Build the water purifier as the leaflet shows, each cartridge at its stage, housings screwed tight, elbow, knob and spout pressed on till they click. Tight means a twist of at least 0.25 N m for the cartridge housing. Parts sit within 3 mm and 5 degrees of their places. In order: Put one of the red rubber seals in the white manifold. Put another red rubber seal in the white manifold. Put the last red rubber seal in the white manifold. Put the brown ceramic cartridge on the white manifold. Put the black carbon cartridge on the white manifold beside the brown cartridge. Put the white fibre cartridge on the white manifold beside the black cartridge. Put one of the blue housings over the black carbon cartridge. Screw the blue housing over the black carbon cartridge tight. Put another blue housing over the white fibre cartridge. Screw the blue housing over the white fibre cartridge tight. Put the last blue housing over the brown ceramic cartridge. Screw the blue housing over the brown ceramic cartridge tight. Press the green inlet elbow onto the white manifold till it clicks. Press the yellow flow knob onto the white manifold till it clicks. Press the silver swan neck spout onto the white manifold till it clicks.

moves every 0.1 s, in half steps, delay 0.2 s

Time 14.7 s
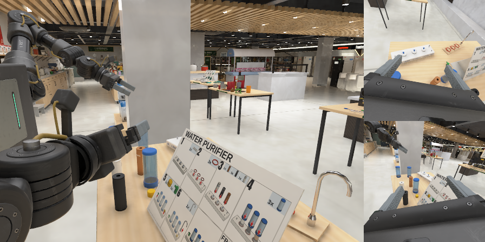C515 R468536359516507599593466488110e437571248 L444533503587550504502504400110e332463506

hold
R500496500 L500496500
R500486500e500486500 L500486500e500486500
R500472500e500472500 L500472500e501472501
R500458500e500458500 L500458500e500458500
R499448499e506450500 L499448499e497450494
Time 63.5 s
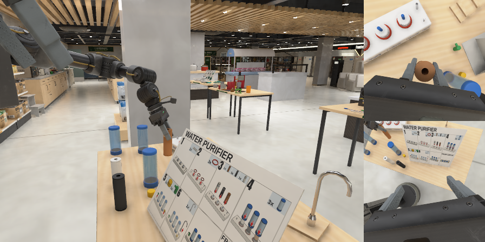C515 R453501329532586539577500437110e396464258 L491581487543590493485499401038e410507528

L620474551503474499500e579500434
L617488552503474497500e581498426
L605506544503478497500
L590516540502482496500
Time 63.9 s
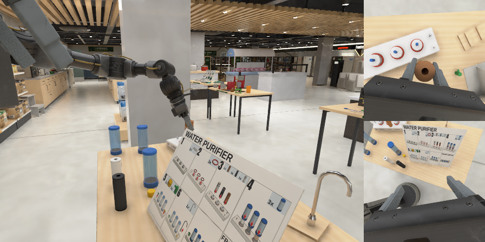C515 R453501329532586539577500437110e396464258 L515575497544590500502499400038e424508518

L564520528502486496500
L539514520503490497500
L519508511
hold
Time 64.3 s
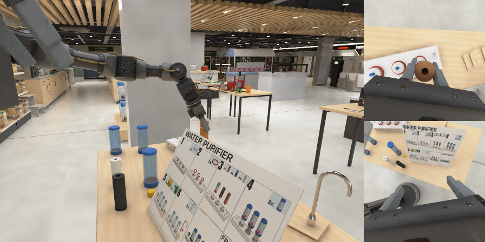C515 R454501328532586539577500437110e396464258 L531579504545589505514499401038e438508502

hold
hold
hold
hold
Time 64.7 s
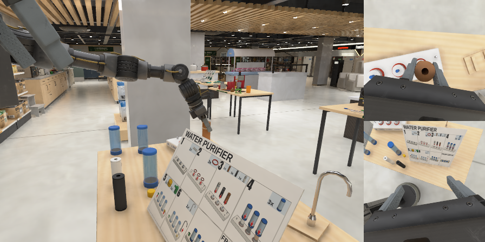C515 R453501328532586539577500437110e396464258 L533579505545589507515500401038e441508498

hold
L500500500
L499502502498500499500
L500506500
L499510502
L500510500
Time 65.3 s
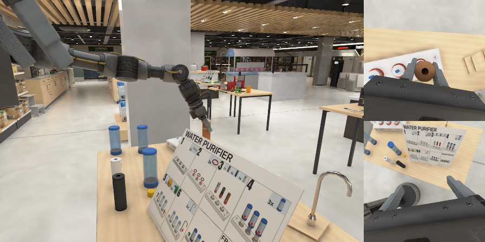C515 R453501328532586539577500437110e396464258 L533580505545589506515499401038e441508498

L500510500
L499510497
L499512497
L500510500
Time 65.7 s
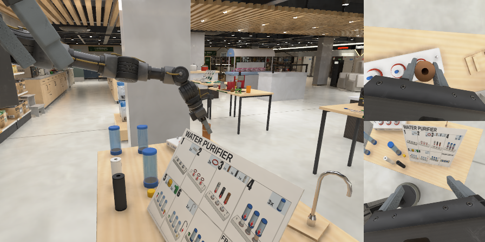C515 R453501328532586539577500437110e396464258 L533582506545589506515499401038e441509498

L500510500
L500510500
L498508499
hold
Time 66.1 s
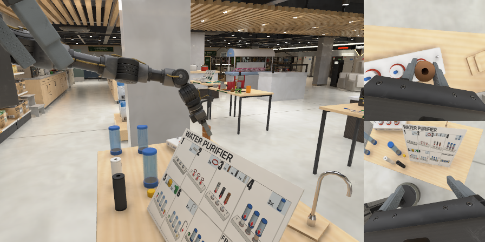C515 R453501329532586539577500437110e396464258 L533585505545589506515499401038e441510497

L500504500
hold
L500500500500500500500
hold
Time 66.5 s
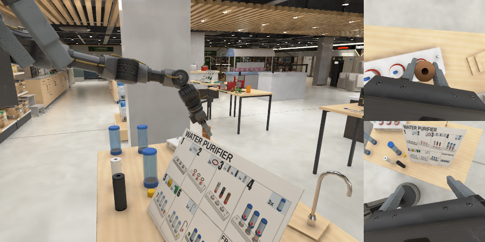C515 R453501328532586539577500437110e396464258 L533585505545589506515499401038e441510496

hold
hold
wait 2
L500500500499500502515
hold
